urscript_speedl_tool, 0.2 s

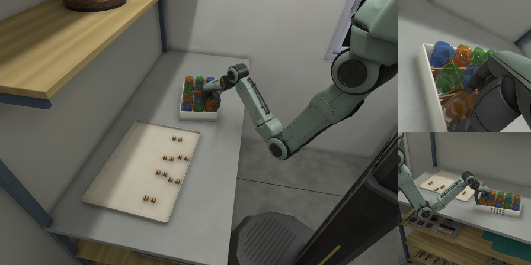R 64 737 964, -1 100 2, -69 -2 73, 31, tips 19 22 149, 19 92 150, 9 53 77, -13 50 69. Base. Camera 817, 1 69 72, 100 -1 0

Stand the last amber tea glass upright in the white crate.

speedl(in_tool([-0.001, 0.001, -0.090, 0.00, 0.00, 0.00]), a=5)
rq_move(164)
set_thumb([0.002, -0.006, 0.000])
set_index([0.000, 0.000, 0.000])
set_middle([-0.003, 0.000, 0.016])
set_ring([0.000, -0.001, 0.022])
set_base([0.000, 0.000, 0.00])
